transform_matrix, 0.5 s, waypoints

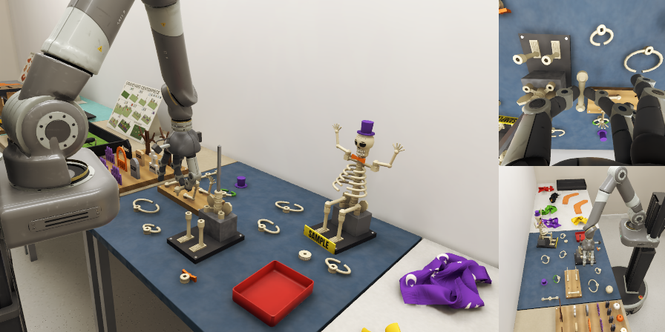R 434 206 159, 5 1 -100, -16 99 0, 5, tips 0 -16 176, 30 95 176, 0 12 178, -30 95 176. Base. Camera -13 -755 636, 54 76 -37, 82 -56 5
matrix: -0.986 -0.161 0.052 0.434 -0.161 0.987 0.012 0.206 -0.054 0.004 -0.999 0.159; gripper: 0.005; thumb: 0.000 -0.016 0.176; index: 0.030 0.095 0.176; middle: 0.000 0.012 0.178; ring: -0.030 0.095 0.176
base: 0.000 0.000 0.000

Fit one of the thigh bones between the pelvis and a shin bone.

matrix: -0.987 -0.154 0.042 0.430 -0.154 0.988 0.005 0.128 -0.042 -0.001 -0.999 0.150; gripper: 0.000; thumb: 0.000 -0.005 0.171; index: 0.030 0.094 0.177; middle: 0.000 -0.004 0.170
